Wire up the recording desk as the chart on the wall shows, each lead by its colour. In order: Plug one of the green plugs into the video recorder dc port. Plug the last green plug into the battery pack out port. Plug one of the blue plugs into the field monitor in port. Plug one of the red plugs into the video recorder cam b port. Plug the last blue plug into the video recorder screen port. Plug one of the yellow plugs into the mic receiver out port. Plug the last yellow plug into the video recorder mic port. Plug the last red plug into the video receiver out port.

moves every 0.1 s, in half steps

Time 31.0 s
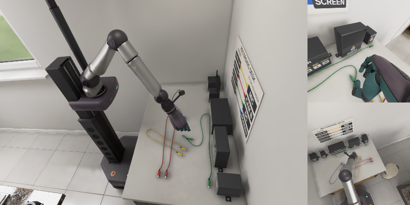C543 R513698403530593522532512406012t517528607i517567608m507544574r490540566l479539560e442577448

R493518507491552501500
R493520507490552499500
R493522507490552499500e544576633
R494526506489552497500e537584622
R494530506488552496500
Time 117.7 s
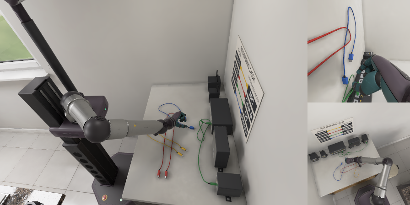C543 R512712419571570506499493600013t515527624i515567626m506543574r490540566l479539560e425619347

hold
hold
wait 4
R499498503
hold
hold
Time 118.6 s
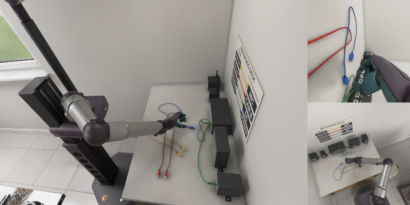C543 R512712419572569505499493600013t515527624i515567626m506543574r490540566l479539560e424620346

hold
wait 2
Re508488509
R496500500e518474522
Re523460530
Re530454541
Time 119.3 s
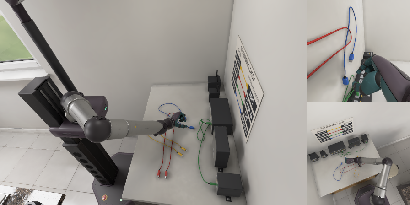C543 R512713419572569506499493600013t515527624i515567626m506543574r490540566l479539560e426617349

Re532446548
Re534442556
Re539442568
R505500501500508500500e532464553
R516508504501520497500e517500520
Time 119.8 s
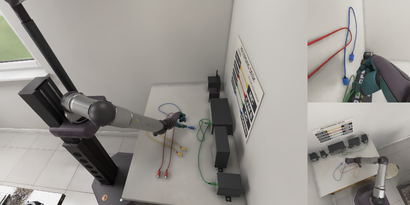C543 R512713420572569505500493600013t515527624i515567626m506543574r490540566l479539560e432607359

R521516508502530499500
R522522510500536500500
R522524510501540502500
R523524511499542503500
R524528504498536501500
